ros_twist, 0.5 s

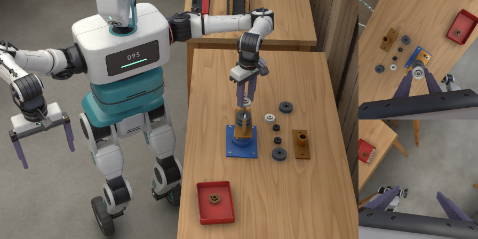R 472 -408 1193, 0 0 -100, 0 -100 0, 128. L 408 317 1041, 0 1 -100, 21 -98 0, 40. Camera 1532 -492 2301, -64 31 -70, 45 89 -2

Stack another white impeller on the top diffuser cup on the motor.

right_twist: {linear: {x: 0.000, y: 0.000, z: 0.000}, angular: {x: 0.00, y: 0.00, z: 0.00}}
right_gripper: {position: 0.128}
left_twist: {linear: {x: 0.000, y: -0.001, z: -0.033}, angular: {x: 0.00, y: 0.00, z: 0.00}}
left_gripper: {position: 0.036}
